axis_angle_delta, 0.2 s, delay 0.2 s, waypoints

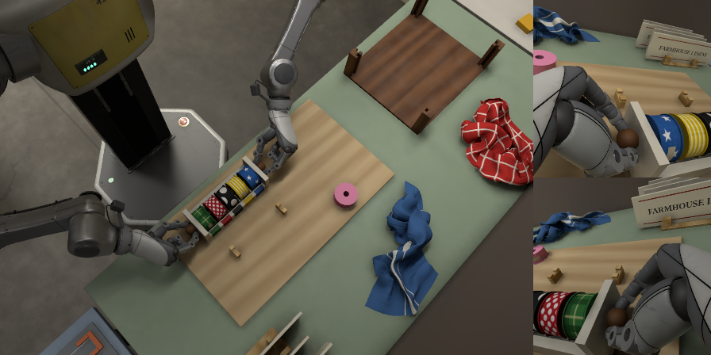R 493 -125 57, -3 77 -64, 100 1 -3, 10, tips 15 32 134, 17 68 135, 7 47 73, -11 44 65. L 491 121 56, 0 -76 -65, -100 -1 1, 9, tips 16 -33 134, 18 -69 135, 7 -47 73, -11 -44 65. Base. Camera 798 -164 1093, -25 24 -94, 69 72 0

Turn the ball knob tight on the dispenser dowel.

right position: 0.0 -0.1 0.1; rotation: -0.02 1.00 0.05 10.1; gripper: 0.0; thumb: 0.1 1.7 -0.4; index: 0.2 -1.5 -0.5; middle: 0.0 0.0 -0.3; ring: 0.0 0.1 -0.2
left position: -0.1 0.0 0.1; rotation: -0.02 -1.00 0.00 10.2; gripper: 0.0; thumb: 0.2 -2.2 -0.7; index: 0.3 2.2 -0.8; middle: 0.0 0.0 -0.2; ring: 0.0 -0.1 -0.3
base: -0.1 0.0 0.0
